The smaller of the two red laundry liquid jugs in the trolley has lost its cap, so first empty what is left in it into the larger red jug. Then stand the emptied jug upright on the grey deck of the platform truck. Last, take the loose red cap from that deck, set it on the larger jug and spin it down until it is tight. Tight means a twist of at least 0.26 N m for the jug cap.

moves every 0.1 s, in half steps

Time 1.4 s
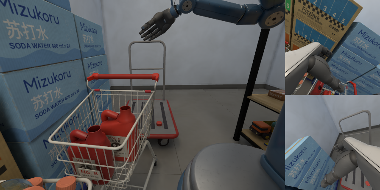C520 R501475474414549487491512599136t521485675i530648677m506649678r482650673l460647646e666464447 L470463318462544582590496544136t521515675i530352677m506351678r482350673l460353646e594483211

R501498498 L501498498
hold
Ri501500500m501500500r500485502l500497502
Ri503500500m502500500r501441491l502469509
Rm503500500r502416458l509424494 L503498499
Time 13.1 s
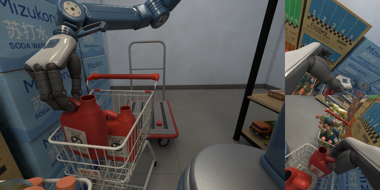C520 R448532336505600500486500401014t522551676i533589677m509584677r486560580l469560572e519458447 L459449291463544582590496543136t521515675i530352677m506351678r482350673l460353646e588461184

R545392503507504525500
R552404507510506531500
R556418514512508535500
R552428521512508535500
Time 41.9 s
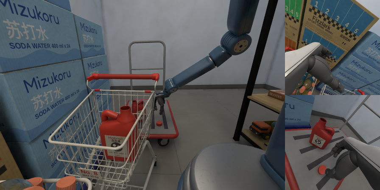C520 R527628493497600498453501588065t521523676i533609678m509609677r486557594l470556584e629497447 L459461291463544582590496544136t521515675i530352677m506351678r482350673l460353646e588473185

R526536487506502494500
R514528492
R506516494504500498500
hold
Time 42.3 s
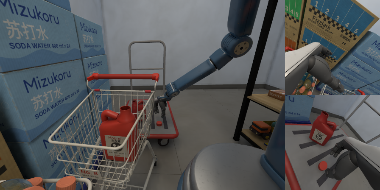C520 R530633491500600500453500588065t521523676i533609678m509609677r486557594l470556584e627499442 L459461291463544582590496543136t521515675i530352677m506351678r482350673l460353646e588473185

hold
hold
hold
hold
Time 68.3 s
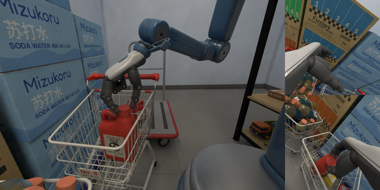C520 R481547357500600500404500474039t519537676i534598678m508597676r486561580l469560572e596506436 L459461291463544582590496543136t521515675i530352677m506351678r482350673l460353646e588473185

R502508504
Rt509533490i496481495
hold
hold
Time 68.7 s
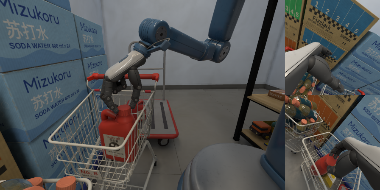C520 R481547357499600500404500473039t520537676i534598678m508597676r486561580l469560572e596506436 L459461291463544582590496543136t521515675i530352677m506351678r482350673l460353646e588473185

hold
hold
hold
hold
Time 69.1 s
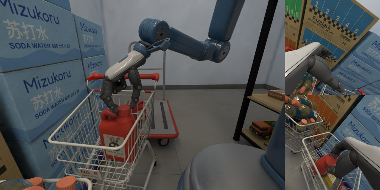C520 R481547357500600500404500473039t520537676i533598678m508597676r486561580l469560572e596506436 L459461291463544582590496543136t521515675i530352677m506351678r482350673l460353646e588473185

hold
hold
hold
hold
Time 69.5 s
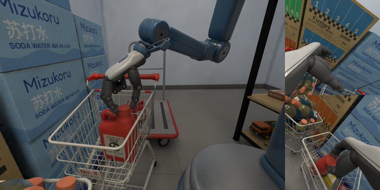C520 R481547357500600500404500473039t520537676i533598678m508597676r486561580l469560572e596506436 L459461291463544582590496543136t521515675i530352677m506351678r482350673l460353646e588473185

hold
hold
hold
hold
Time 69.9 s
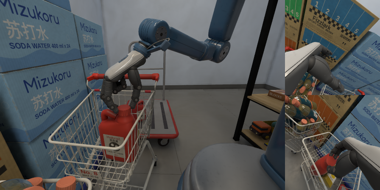C520 R481547357500600500404500473039t520537676i533598678m508597676r486561580l469560572e596506436 L459461291463544582590496543136t521515675i530352677m506351678r482350673l460353646e588473185

hold
hold
R502508504501504498500
R502512504501508498500
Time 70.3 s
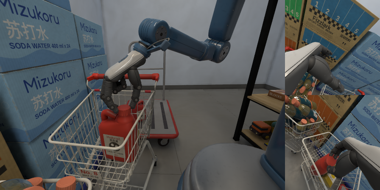C520 R481547357500600500403500474039t520537676i533598678m508597676r486561580l469560572e596506436 L459461291463544582590496543136t521515675i530352677m506351678r482350673l460353646e588473185

R502514504500512500500t510533490i497480495m500488497
R504514505500516500500
R502514504501520498500
R503516502501522498500
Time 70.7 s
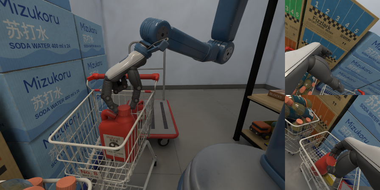C520 R481548357500600500401500484039t520537676i534598678m509597677r486561580l469560572e598507432 L459461291463544582590496543136t521515675i530352677m506351678r482350673l460353646e588473185

R503514502503522499500
R505514503503522499500t504533490i498482495m500487495
R505516503503520499500
R504514505501516498500
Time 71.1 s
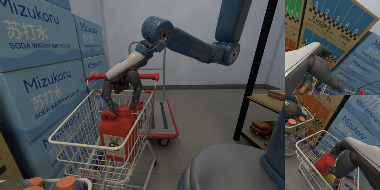C520 R481548357499600500400499496039t517537675i535597678m509597676r486561580l469560572e601509424 L459461291463544582590496544136t521515675i530352677m506351678r482350673l460353646e588473185

R504514505501512498500
R504514505501510498500
R502514504503508499500
R502514504503508499500
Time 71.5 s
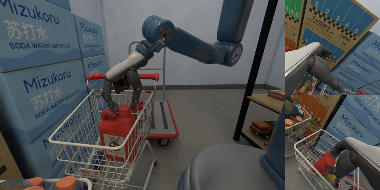C520 R481548357500600500400500501038t515537675i535596677m509598676r486561580l469560572e602510421 L459461291463544582590496543136t521515675i530352677m506351678r482350673l460353646e588473185

R504514505500512500500
R504516505500518500500
R504514505501516498500
R505514503501510498500
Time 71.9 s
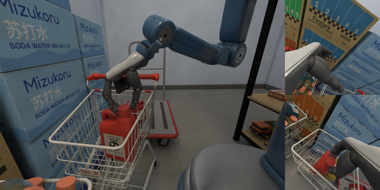C520 R481548357500600500400500510038t513538675i535596677m509598676r486561580l469560572e603510417 L459461291463544582590496543136t521515675i530352677m506351678r482350673l460353646e588473185

hold
R504514505
hold
hold
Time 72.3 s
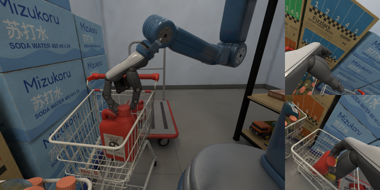C520 R481548357500600500400499510038t513538675i535596677m509598676r486561580l469560572e604510417 L459461291463544582590496543136t521515675i530352677m506351678r482350673l460353646e588473185

hold
hold
hold
hold
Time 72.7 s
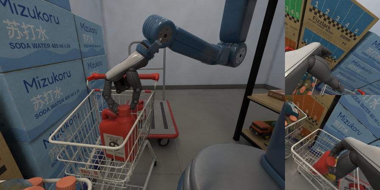C520 R481548357500600500400500510038t513538675i535596677m509598676r486561580l469560572e603510417 L459461291463544582590496543136t521515675i530352677m506351678r482350673l460353646e588473185

hold
R503504502500502500500t506518496i498491498m499492498e493500508
R504510505t501502500i500499500m500499500e490498517
R504510505501504498500t500499500i500501500m501500500e485496521
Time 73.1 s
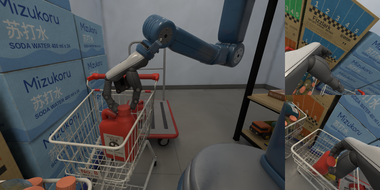C520 R481548357499600500400499510040t513537675i536597678m509599677r486561580l469560572e602510419 L459461291463544582590496543136t521515675i530352677m506351678r482350673l460353646e588473185

R504504505i499500500m501500500e484496519
R502484501i499499500e485498510
R503460499t500499500i500499500m499500500e486500501
R502428497t500497500i500502500m499503500e479502492
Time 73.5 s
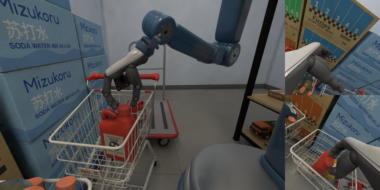C520 R481544358500600501401500511042t513536675i536598678m509599677r486561580l469560572e600510421 L459461291463544582590496543136t521515675i530352677m506351678r482350673l460353646e588473185

R503408495t503491500i499507499m499509500r500500504l501497503e473504487
R505394491498500503500t506488501i499511500m500512501r500498505l500498504e469504482
R507390488498500508500t506487501i499512500m500513501r500497510l501497508e463500500
R512402486493498519500t505488501i499511500m500512500l500500505e491496520
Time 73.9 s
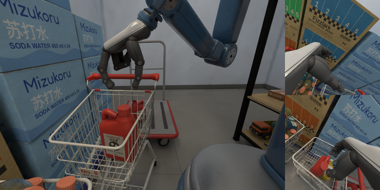C520 R482523356495600499401495512068t519523676i534611678m509613678r486558587l469556578e595510420 L459461291463544582590496543136t521515675i530352677m506351678r482350673l460353646e588473185

R515424486489498531500t503488500i499511500m500512500r500500505l501499503e528494532
R519448488488498537500t502492500m500507500r500500503l501500502
R519462488487498539500r500500503l501500502
R515472490488498537500m500499500l500500502
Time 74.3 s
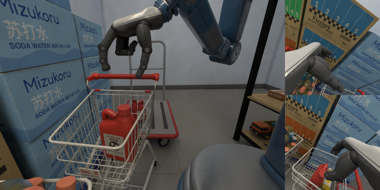C520 R484512353471595491405472512087t521513676i534620678m509622678r486558592l470556582e604509426 L459461291463544582590496543136t521515675i530352677m506351678r482350673l460353646e588473185

R514478492488498532500m500498500r500499502l500500503
R509486496489498526500
R508492498491498520500
R505496499494498515500l501499501
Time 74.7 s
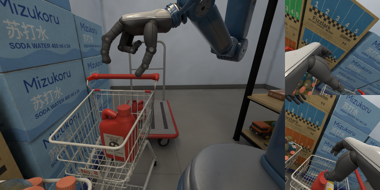C520 R485509352456589485410458513086t521513676i534620678m509620678r486557593l469556584e616506431 L459461291463544582590496543136t521515675i530352677m506351678r482350673l460353646e588473185

R504500500496500511500
hold
hold
R502498501
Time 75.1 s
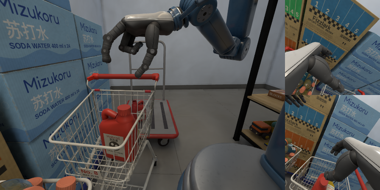C520 R485509352453587484412455514086t521513676i534620678m509620678r486557594l470555585e619505432 L459461291463544582590496543136t521515675i530352677m506351678r482350673l460353646e588473185

hold
hold
hold
hold
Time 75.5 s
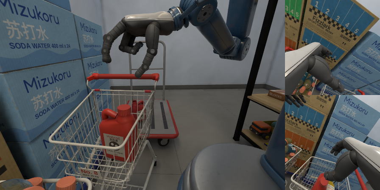C520 R485509352453587484412455514086t521513676i534620678m509620678r486557594l470555585e619505432 L459461291463544582590496543136t521515675i530352677m506351678r482350673l460353646e588473185

hold
hold
hold
hold
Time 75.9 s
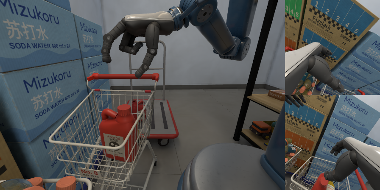C520 R485509352453587484412455514086t521513676i534620678m509620678r486557594l470555585e619505432 L459461291463544582590496543136t521515675i530352677m506351678r482350673l460353646e588473185

hold
hold
hold
hold
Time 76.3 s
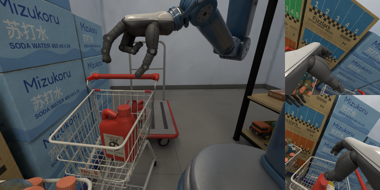C520 R485509352453587484412455514086t521513676i534620678m509620678r486557594l470555585e619505432 L459461291463544582590496543136t521515675i530352677m506351678r482350673l460353646e588473185

hold
hold
hold
hold
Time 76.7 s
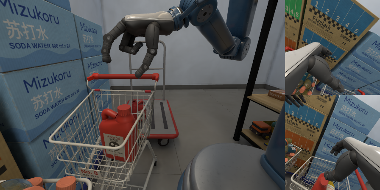C520 R485509352453587484412455514086t521513676i534620678m509620678r486557594l470555585e619505432 L459461291463544582590496543136t521515675i530352677m506351678r482350673l460353646e588473185

done
